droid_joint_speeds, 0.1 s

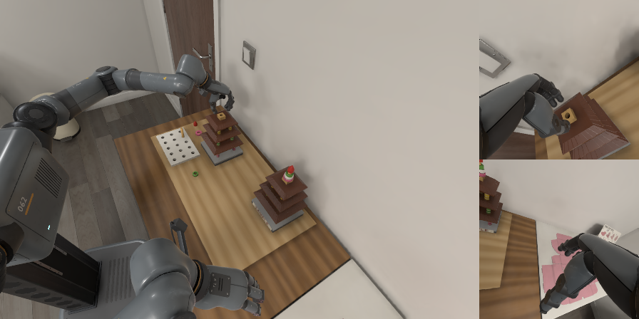R joints 63 96 -43 102 -100 76 -137, 561 -340 1095, 0 -1 -100, 96 -30 1, 96, tips 17 -13 122, 29 106 123, 6 107 125, -18 107 121. L joints 59 69 -42 100 56 -82 57, 672 311 1058, 2 0 -100, -96 -30 -2, 39, tips 16 -19 124, 26 -75 125, 6 -74 124, -13 -40 67. Torso joints 604. Base. Camera 530 -440 1664, 19 61 -77, 97 -24 5

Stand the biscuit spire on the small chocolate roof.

[-0.01, 0.00, -0.01, 0.01, -0.01, -0.01, 0.02, 0.00, 0.000, 0.000, 0.000, 0.000, 0.000, 0.000, 0.000, 0.000, 0.000, 0.000, 0.000, 0.000, -0.45, -0.51, 0.75, -0.06, -0.50, -0.39, -0.33, 0.60, 0.000, 0.000, 0.000, 0.000, 0.000, 0.000, 0.000, 0.000, 0.000, 0.000, 0.000, 0.000, 0.009, 0.000, 0.000, 0.00]
